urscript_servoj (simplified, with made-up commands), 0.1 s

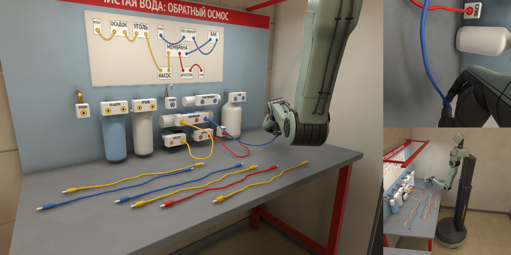R joints 57 6 92 -14 -42 -58, 353 -551 80, -32 -75 -57, 94 -29 -15, 1, tips 22 40 129, 24 68 131, 8 52 78, -13 50 70. Torso joints 724. Base. Camera -41 609 396, 64 -73 -24, -76 -65 -1
servoj([0.9936, 0.1028, 1.6020, -0.2438, -0.7413, -1.0122])
rq_move(252)
set_thumb([0.022, 0.040, 0.129])
set_index([0.024, 0.068, 0.131])
set_middle([0.008, 0.052, 0.078])
set_ring([-0.013, 0.050, 0.070])
set_torso([0.724])
set_base([0.000, 0.000, 0.0000])

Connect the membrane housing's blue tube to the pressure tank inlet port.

servoj([0.9540, 0.1636, 1.6315, -0.1994, -0.9148, -1.2777])
rq_move(254)
set_thumb([0.024, 0.049, 0.125])
set_index([0.026, 0.060, 0.127])
set_middle([0.008, 0.053, 0.077])
set_ring([-0.013, 0.051, 0.068])
set_base([0.000, 0.000, 0.0003])
